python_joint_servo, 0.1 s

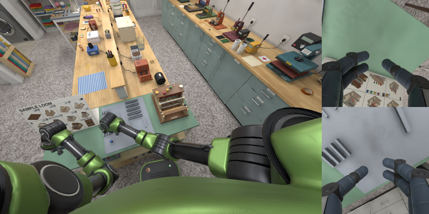R joints -55 29 67 11 -61 163, 415 293 106, -4 -6 -100, -33 -94 7, 24, tips 0 -21 145, 12 21 147, -12 20 147. L joints 42 3 113 -41 -96 -108, 351 567 175, 10 14 -99, -53 84 6, 21, tips 0 20 145, 12 -19 147, -12 -19 147. Torso joints 768. Base. Camera 101 -8 899, 51 -9 -85, -17 -99 0
right.servo_j([-0.963, 0.502, 1.163, 0.194, -1.062, 2.838])
right.gripper.move(0.024)
right.move_thumb(0.000, -0.021, 0.145)
right.move_index(0.012, 0.021, 0.147)
right.move_middle(-0.012, 0.020, 0.147)
left.servo_j([0.731, 0.049, 1.972, -0.723, -1.669, -1.891])
left.gripper.move(0.021)
left.move_thumb(0.000, 0.020, 0.145)
left.move_index(0.012, -0.019, 0.147)
left.move_middle(-0.012, -0.019, 0.147)
torso.move(0.768)
base.move(0.000, 0.000, 0.000)

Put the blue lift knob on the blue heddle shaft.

right.servo_j([-1.039, 0.560, 0.956, 0.306, -0.888, 2.655])
right.move_index(0.012, 0.020, 0.146)
right.move_middle(-0.012, 0.020, 0.146)
left.gripper.move(0.022)
left.move_index(0.012, -0.019, 0.146)
